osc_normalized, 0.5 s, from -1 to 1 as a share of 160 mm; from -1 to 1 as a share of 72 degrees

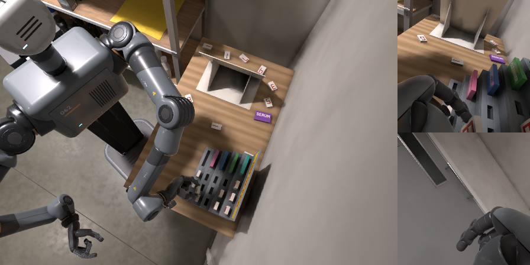R 421 -368 116, 87 44 -21, 47 -87 14, 23, tips 16 19 123, 26 74 125, 6 44 75, -13 40 67. L 547 50 147, 67 42 -62, 66 -71 23, 12, tips 15 -27 123, 25 -66 124, 6 -45 63, -14 -43 56. Base. Camera 614 0 1145, -21 22 -95, 72 69 0

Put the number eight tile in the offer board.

[0.000, 0.000, 0.000, 0.000, 0.000, 0.000, 0.51, 0.000, 0.000, 0.000, 0.000, 0.000, 0.000, 0.000, 0.000, 0.000, 0.000, 0.000, 0.000, 0.288, -0.041, -0.018, 0.085, -0.055, -0.158, 1.00, 0.000, 0.000, 0.000, 0.000, 0.000, 0.000, 0.000, 0.000, 0.000, 0.000, 0.000, 0.000, 0.000, 0.000, 0.000]
